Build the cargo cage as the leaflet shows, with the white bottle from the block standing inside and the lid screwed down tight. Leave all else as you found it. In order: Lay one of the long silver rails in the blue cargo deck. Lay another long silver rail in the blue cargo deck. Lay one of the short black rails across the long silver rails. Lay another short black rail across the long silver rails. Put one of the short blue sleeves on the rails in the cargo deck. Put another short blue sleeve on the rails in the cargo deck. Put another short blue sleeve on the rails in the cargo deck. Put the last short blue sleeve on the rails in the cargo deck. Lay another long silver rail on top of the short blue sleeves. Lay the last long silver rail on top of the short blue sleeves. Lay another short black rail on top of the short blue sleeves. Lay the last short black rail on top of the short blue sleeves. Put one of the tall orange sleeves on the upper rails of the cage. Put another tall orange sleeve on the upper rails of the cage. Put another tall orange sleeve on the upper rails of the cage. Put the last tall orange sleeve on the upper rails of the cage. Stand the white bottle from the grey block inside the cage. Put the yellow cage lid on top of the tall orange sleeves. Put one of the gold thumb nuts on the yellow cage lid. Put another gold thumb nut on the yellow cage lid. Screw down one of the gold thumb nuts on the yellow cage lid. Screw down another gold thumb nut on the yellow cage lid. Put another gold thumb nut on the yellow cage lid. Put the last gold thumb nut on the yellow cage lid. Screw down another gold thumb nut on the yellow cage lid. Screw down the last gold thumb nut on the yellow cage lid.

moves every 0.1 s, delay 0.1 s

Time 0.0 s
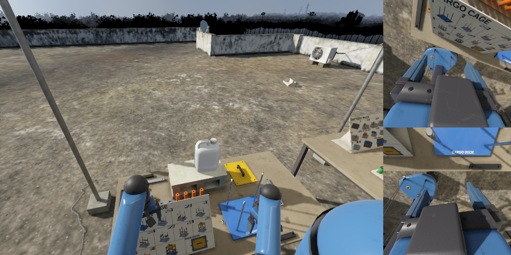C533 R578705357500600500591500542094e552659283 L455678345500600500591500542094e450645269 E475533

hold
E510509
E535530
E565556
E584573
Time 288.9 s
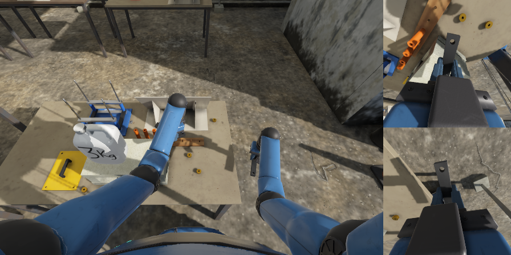C555 R587718354500600500596500471023e565647278 L475682368484598490552500414023e463636298 E500554

L458479526505494500500
L457479524505494500500
L456479522505494500500
L455478521505495501500
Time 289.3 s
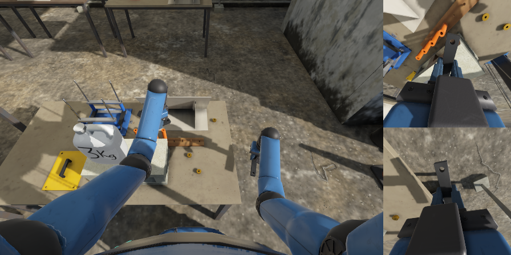C555 R587718354500600500596500471023e565647278 L457674379486599494560504420023e455631305 E500554

L454479518505495502500
L453480516505494502500
L451480514504493502500
L450480511504493502500
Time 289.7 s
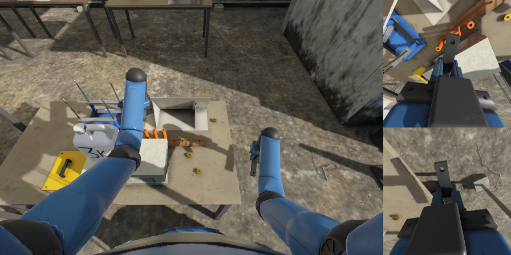C555 R587718354500600500596500471023e565647278 L436664388484599501566511426023e446627310 E500554

L450481507504493502500
L449482504504493502500
L448484501503492503500
L448486497503491502500
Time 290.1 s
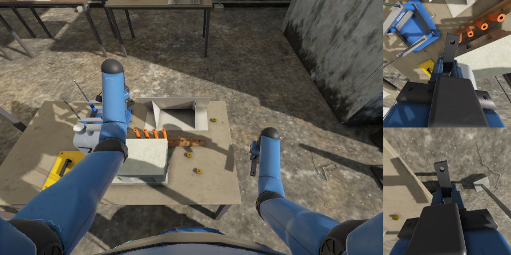C555 R587718354500600500596500471023e565647278 L414656392482598504574517435023e437622313 E500554

L448488493503491502500
L448491489502490501500
L449495485501488500500
L450498482501487500500
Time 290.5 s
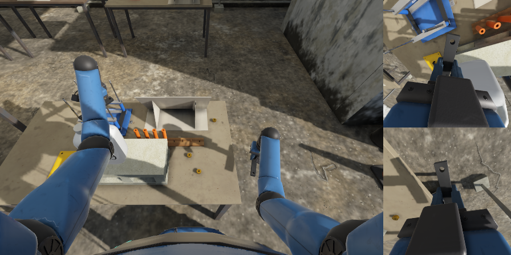C555 R587718354500600500596500471023e565647278 L391651389479598505582521446023e426619313 E500554

L452501478500487499500
L454504474500486498500
L456506471500485497500
L458508469500484496500
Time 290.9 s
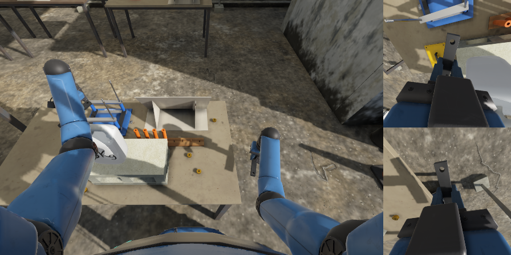C555 R587718354500600500596500471023e565647278 L369652380480598501592519465023e415618310 E500554

L459509467500483496500
L460509466500483496500
L462507465500483496500
L462505464501483496500
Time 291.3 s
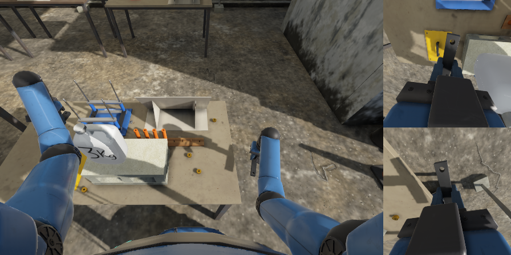C555 R587718354500600500596500471023e565647278 L351656365487599497599513489023e404617304 E500554

L463503462501483496500
L463501462501483496500
L464500462502483496500
L465498462502484497500
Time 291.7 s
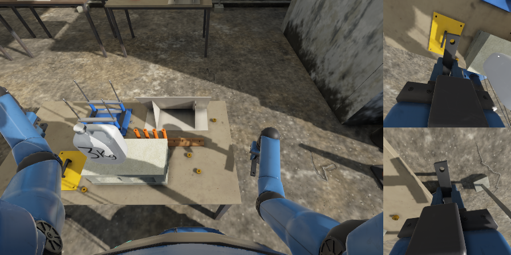C555 R587718354500600500596500471023e565647278 L334658349494600496599506515023e394616297 E500554

L468497464502486498500
L472496467502487498500
L479496473501490499500
L484496480501493499500
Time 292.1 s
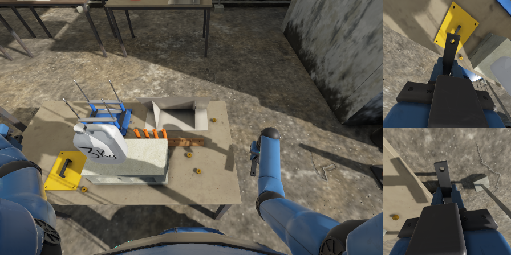C555 R587718354500600500596500471023e565647278 L320657333499600499593501537023e385613289 E500554

L492498490500496500500
L497499497
L500500500500500500500
hold
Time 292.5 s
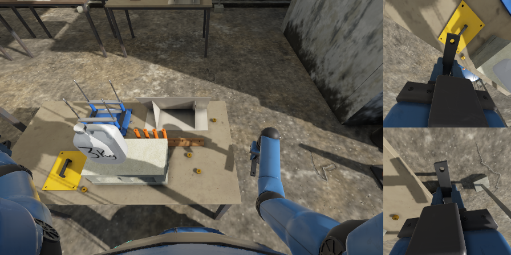C555 R587718354500600500596500471023e565647278 L316657328500600499590501544023e382612286 E500554

hold
B500501499
B502506494
B506516484
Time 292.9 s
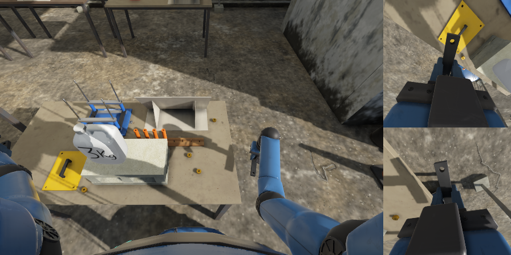C555 R587718354500600500596500471023e565647279 L316657328500600500590500544023e382612286 E500554

B511528472
B516538462
B520546454
B523552447
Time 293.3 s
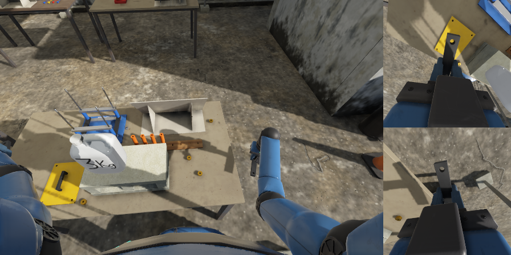C555 R587718355500600500596500471023e566647279 L315656328500600500590500544023e383612284 E500554

B524556443
B525557441
L502498500 B525557441
B523553445
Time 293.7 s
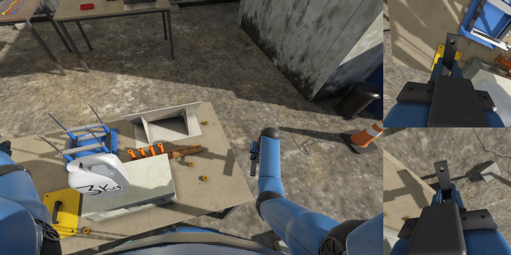C555 R588718354500600500596500471023e567647279 L316657328500600500590500544023e384612282 E500554

B520548451
B517541458
B513532467
B509521479
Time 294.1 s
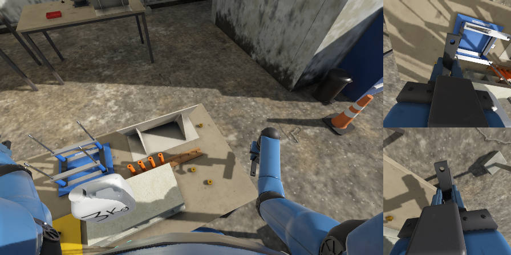C555 R588718354500600500596500471023e566647278 L316657328500600499590500544023e383612286 E500554

B504510490
hold
hold
hold
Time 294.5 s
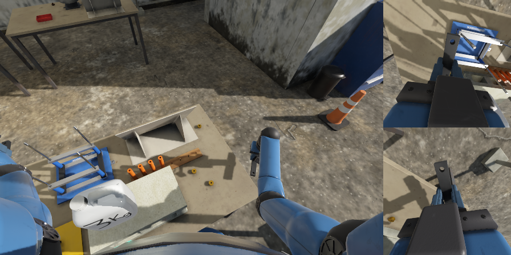C555 R587718354500600500596500471023e565647278 L316657328500600499590500544023e382612286 E500554

hold
hold
hold
hold
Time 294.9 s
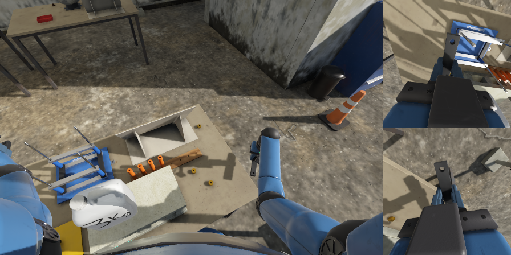C555 R588718354500600500596500471023e565647278 L316657328500600500590500544023e383612286 E500554

hold
hold
L502499501
L503500503
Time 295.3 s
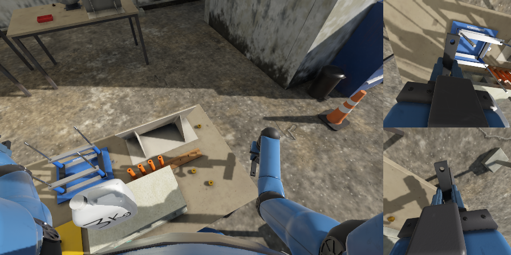C555 R587718354500600500596500471023e565647279 L316656328500600500590500544023e382612286 E500554

L503500503
hold
L501499500
hold
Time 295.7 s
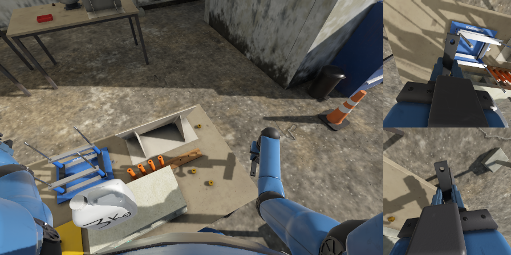C555 R587718354500600500596500471023e565647278 L317657329500600500590500543023e383612286 E500554

hold
hold
hold
L504500501
L509500502
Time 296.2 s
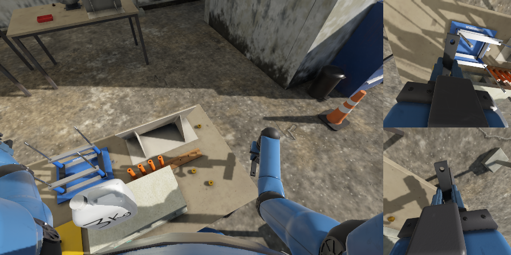C555 R587718354500600500596500471023e565647278 L317657329500600500590500544023e383612287 E500554

L513501504
L516501505
L517501505
L515501505
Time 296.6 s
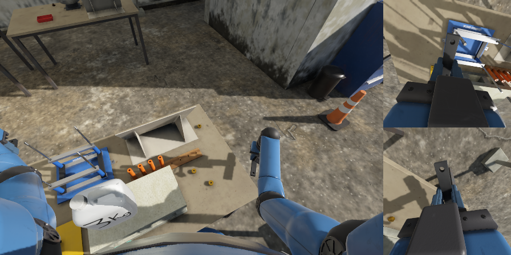C555 R587718354500600500596500471023e565647278 L322657331500600500590500544023e386616287 E500554

L512501504501500499500
L510501503
L506500502
L503499501
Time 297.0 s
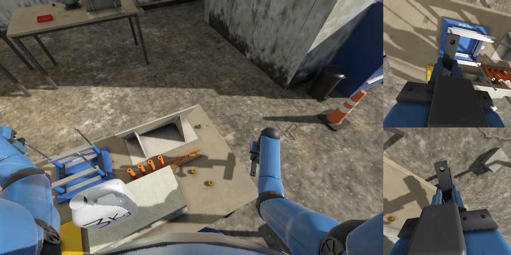C555 R587718354500600500596500471023e565647278 L328658333500600501590499544023e390620287 E500554

L502500500
L501501500
L500502500
L500503499
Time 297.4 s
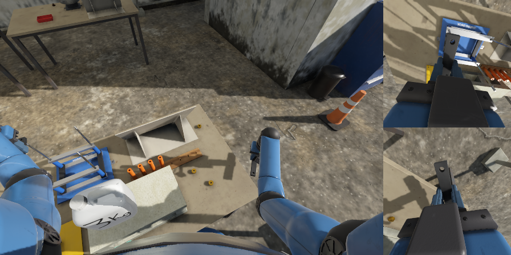C555 R587718354500600500596500471023e565647278 L329658333501600501590499543023e390620287 E500554

L500503499
L500504499
L500504500
L500504500
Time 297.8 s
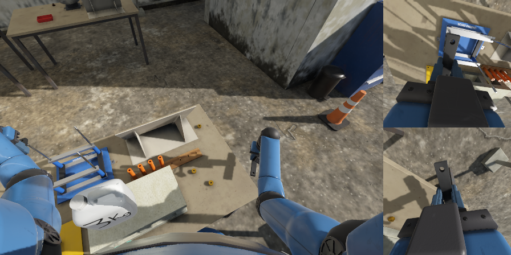C555 R587718354500600500596500471023e565647278 L329660333501600501590499543023e391621287 E500554

L500502500
hold
hold
hold
L500505500500500501500
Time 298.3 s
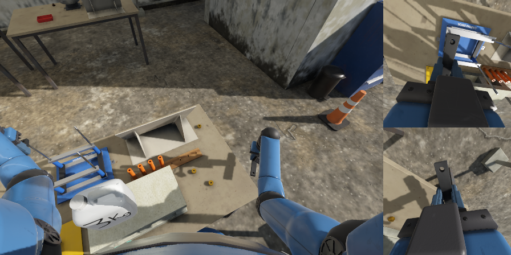C555 R587718354500600500596500471023e565647278 L329661333501600501590499543023e391621287 E500554

L500512500499500502500
L500520500499500503500
L500526500498500504500
L500541499498500504500
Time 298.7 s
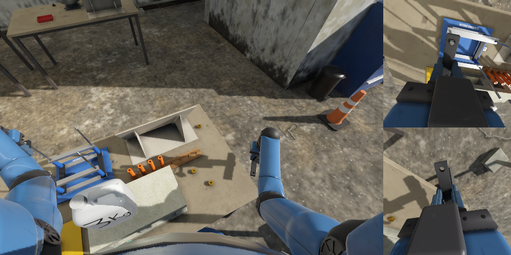C555 R587718354500600500596500471023e565647279 L328664333498600499590502543023e392622287 E500554

L500560500498500503500
L499564501
L500546501
L501534500
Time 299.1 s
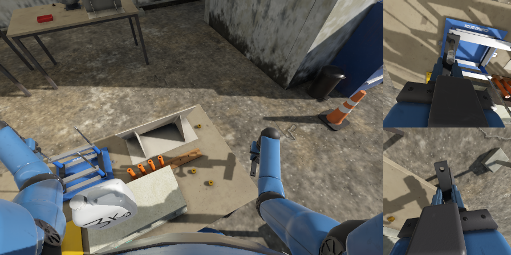C555 R588718354500600500596500471023e566647278 L329683332494600496590507543023e397626285 E500554

L500530500
L500527500
L500523501
L500516501
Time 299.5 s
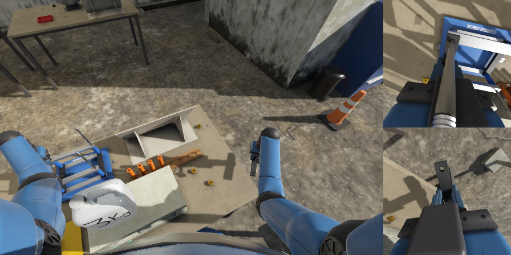C555 R587718354500600500596500471023e565647279 L328697333492600497590508543023e394625287 E500554

L501508500
hold
L500500500
hold
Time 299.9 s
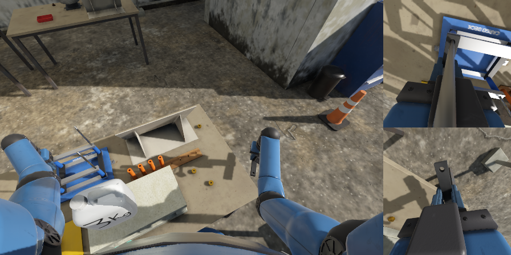C555 R587718354500600500596500471023e565647278 L328702333492600497590508543023e394624287 E500554

hold
L501500500500500500517
hold
hold
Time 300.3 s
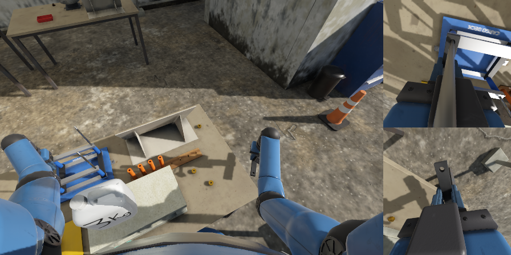C555 R587718354500600500596500471023e565647278 L329702333492600497590508543023e394624287 E500554

hold
hold
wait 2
L500500500
R501498501 L499498500
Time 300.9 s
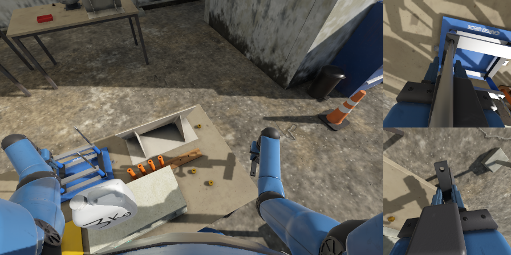C555 R587718354500600500596500471023e565647278 L329702333492600497590508543040e394624287 E500554

R506493505 L499490500
R513486509501501500500 L499480500
R521479513502502499500 L500470500499500500500
R526473516502502499500 L501463500
